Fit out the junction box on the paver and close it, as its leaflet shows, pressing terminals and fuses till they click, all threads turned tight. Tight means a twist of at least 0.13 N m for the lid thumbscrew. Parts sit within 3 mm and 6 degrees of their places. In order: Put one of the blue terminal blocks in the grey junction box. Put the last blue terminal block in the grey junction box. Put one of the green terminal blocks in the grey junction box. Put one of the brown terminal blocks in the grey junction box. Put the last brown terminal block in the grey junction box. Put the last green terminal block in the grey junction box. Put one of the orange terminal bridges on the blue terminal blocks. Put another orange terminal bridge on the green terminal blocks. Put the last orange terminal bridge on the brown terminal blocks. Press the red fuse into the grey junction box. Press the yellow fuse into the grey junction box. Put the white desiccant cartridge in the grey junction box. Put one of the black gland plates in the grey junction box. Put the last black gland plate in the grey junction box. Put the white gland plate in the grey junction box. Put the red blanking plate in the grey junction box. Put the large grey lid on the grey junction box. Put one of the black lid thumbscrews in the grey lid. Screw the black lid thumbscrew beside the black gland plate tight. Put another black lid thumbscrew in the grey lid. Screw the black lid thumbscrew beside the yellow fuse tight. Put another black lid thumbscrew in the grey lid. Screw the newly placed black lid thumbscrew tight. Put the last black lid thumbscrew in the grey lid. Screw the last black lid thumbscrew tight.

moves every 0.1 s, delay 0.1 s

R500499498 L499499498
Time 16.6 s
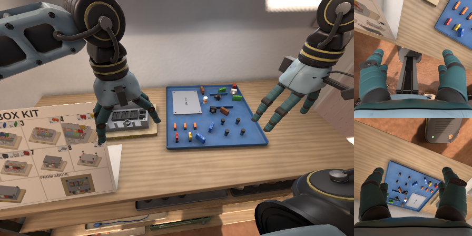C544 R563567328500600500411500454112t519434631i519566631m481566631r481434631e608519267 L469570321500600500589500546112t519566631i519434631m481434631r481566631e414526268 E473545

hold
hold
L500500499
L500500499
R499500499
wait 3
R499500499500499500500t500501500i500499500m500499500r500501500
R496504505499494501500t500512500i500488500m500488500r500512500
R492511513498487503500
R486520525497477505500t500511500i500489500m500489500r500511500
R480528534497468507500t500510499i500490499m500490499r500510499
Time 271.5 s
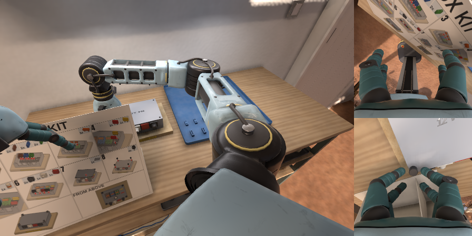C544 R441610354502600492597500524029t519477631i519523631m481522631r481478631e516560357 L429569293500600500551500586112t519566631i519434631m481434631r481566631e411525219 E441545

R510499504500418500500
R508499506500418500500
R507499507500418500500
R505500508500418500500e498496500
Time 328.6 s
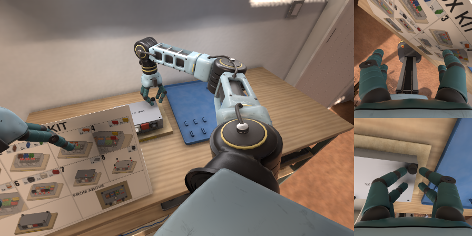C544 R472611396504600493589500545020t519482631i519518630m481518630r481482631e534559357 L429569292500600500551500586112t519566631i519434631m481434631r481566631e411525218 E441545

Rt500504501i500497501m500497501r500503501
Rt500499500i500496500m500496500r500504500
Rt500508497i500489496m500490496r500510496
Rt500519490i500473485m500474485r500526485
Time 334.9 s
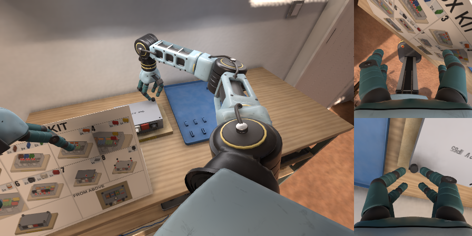C544 R470607404495600506424500435028t518478631i519522631m481521631r481479631e537558356 L429570292500600500551500586112t519566631i519434631m481434631r481566631e411525218 E441545

R558491487500458497500
R564496485499455497500m500501500r500499500
R566498484499453497500
R568499483499453497500
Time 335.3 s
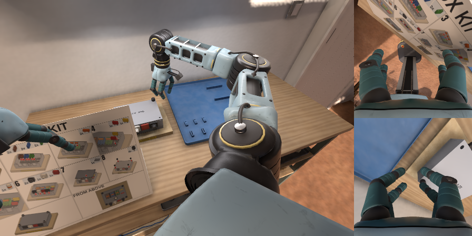C544 R484604401496600505453502412029t518477631i519522631m481522631r481478631e549555353 L429570292500600500551500586112t519566631i519434631m481434631r481566631e411525218 E441545

R569499483499453497500
R570500483498453497500e544479468
R571500483498453497500e541483466
R572500483498453498500
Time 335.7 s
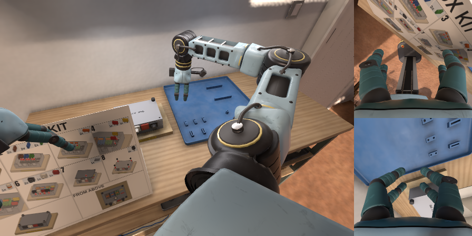C544 R505604397497600502501502400029t518477631i519523631m481523631r481478631e565548345 L428570292500600500551500586112t519566631i519434631m481434631r481566631e410525218 E441545

R573499483498453498500
R573499483498453499500
R574499484498453499500
R574499484497453499500e524493464
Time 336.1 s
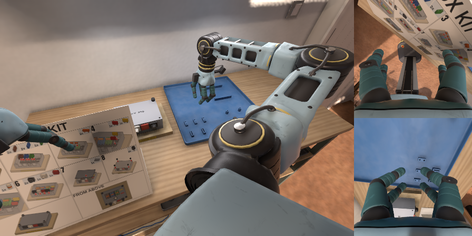C544 R530605392498600499554500416029t518477631i519523631m481523631r481478631e578542330 L428570293500600500551500586112t519566631i519434631m481434631r481566631e410525219 E441545

R575499485497453499500e521497466
R576499486497453500500e519500466
R577501487498453500500e516502470
R576505488498453501500
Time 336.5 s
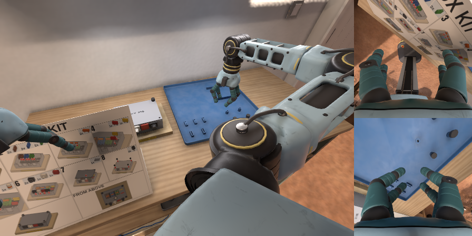C544 R550605388500600496584498447029t518477631i519523631m481523631r481478631e584541322 L428570293500600500551500586112t519566631i519434631m481434631r481566631e410525219 E441545

R574512489497453501500
R567522490497454501500
R557531492497457501500
R540534495498465501500
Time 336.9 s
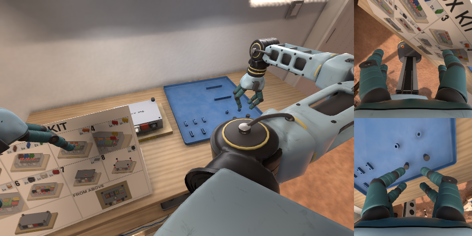C544 R575609385501600493600499499029t518477631i519523631m481523631r481478631e588543314 L428570293500600500551500586112t519566631i519434631m481434631r481566631e410525219 E441545

R524531497499474500500
R512522498500484500500
R505513498
R502506498e500505502
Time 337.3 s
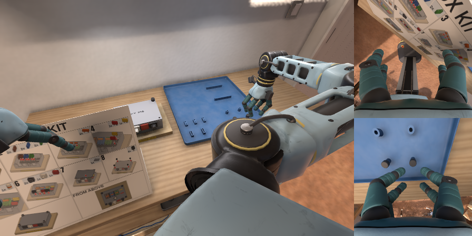C544 R582618384502600492597500525029t518477631i519523631m481523631r481478631e588545314 L428570293500600500551500586112t519566631i519434631m481434631r481566631e410525219 E441545

Re500504502
hold
hold
hold
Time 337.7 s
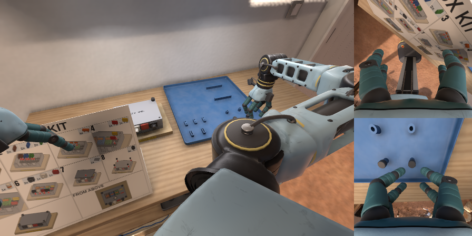C544 R583619384502600492596500528029t518477631i519523631m481523631r481478631e588546314 L428570293500600500551500586112t519566631i519434631m481434631r481566631e410525219 E441545

R499504499500500500500
R498510500
R498515500
R498517500
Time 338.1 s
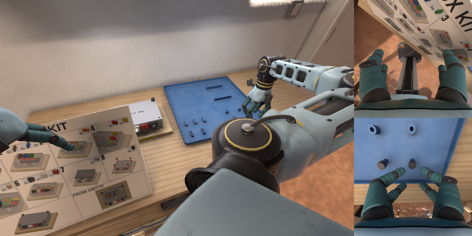C544 R583621385502600492596500528029t518477631i519523631m481523631r481478631e588546315 L428570293500600500551500586112t519566631i519434631m481434631r481566631e410525219 E441545

R499515499
R500512499
hold
hold
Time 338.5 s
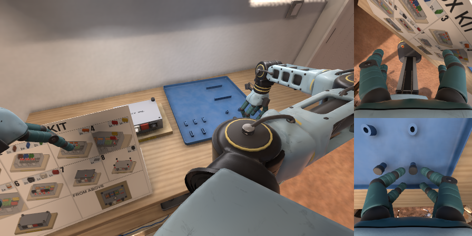C544 R582626385502600492596500528029t518477631i519523631m481523631r481478631e587548316 L428570293500600500551500586112t519566631i519434631m481434631r481566631e410525219 E441545

hold
Rt500506500i500493500m500495500r500506500
Rt500504500i500495499m500496499r500505499
Rt500513496i500479492m500480493r500521493
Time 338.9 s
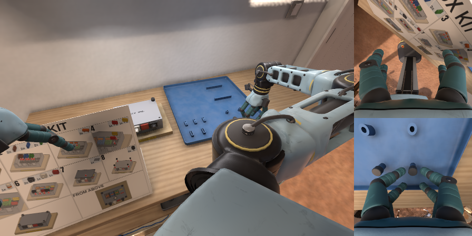C544 R582626385502600492596500528024t518480631i519520631m481521631r481480631e587548316 L428570293500600500551500586112t519566631i519434631m481434631r481566631e410525219 E441545

Rt500505500i500494500m500496500r500505500
Rt500501501i500500501m500498501r500503501
Rt500498501i500504501m500502503r500498503
Rm500499502
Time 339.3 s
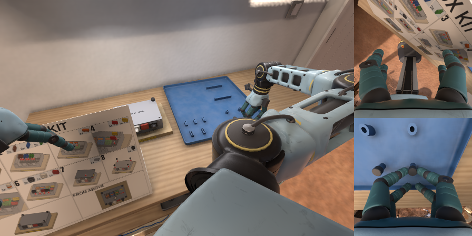C544 R582626385502600492596500528017t518483631i519516631m481514630r481488630e587548316 L428570293500600500551500586112t519566631i519434631m481434631r481566631e410525219 E441545

Rt500511496i500484494m500487495r500513494
Rt500524488i500466481m500470482r500530481
Rt500532480i500455466m500460467r500540466
Rt500530481i500458468m500467472r500533472
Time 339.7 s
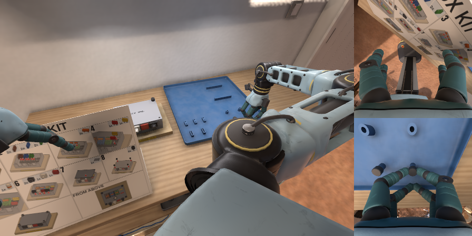C544 R582626385502600492596500528011t518486630i519514630m481506628r481496627e587548316 L428570293500600500551500586112t519566631i519434631m481434631r481566631e410525219 E441545

Rt500528484i500458469m500468474r500532474
Ri500457467m500468473r500532473
Rt500528483i500457466m500467472r500533472
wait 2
R500491498
R499482498
